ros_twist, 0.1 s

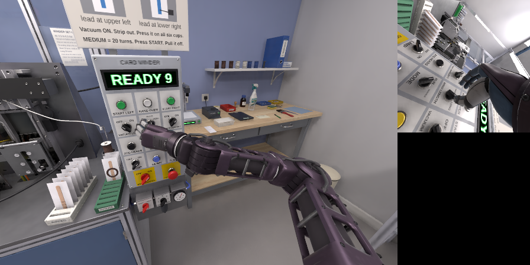R 548 -33 316, 100 1 0, -1 99 15, 25, tips 13 21 105, 17 59 106, 3 59 105, -11 59 102, -23 61 92. Base. Head -20 26. Camera 137 -34 496, 85 -31 -44, -34 -94 0

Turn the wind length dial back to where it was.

twist: {linear: {x: 0.068, y: 0.008, z: 0.005}, angular: {x: 0.00, y: 0.00, z: 0.00}}
gripper: {position: 0.026}
thumb: {thumb_x: 0.000, thumb_y: 0.000, thumb_z: 0.000}
index: {index_x: 0.000, index_y: 0.000, index_z: 0.000}
middle: {middle_x: 0.000, middle_y: 0.000, middle_z: 0.000}
ring: {ring_x: 0.000, ring_y: 0.000, ring_z: 0.000}
little: {little_x: 0.000, little_y: 0.000, little_z: 0.000}
cmd_vel: {linear: {x: 0.000, y: 0.000}, angular: {z: 0.00}}
head: {pan: 0.00, tilt: 0.00}
